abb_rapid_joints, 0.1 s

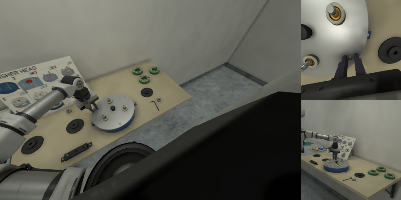R joints -67 96 97 107 86 82 118, 709 118 63, 0 0 -100, -38 92 0, 18. Torso joints 620. Base. Camera 235 -35 604, 54 -29 -79, -47 -88 0
MoveAbsJ [-67.2,96.3,96.8,107.3,86.1,81.7,118.0], vmax, fine, tool0;
g_MoveTo 18.3;
Set_torso [619.9];
Set_base [0.0,0.0,0.0];

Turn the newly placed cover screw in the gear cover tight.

MoveAbsJ [-67.1,96.4,96.8,107.2,86.0,81.7,90.0], vmax, fine, tool0;
Set_torso [618.8];
Set_base [0.1,-0.1,0.0];
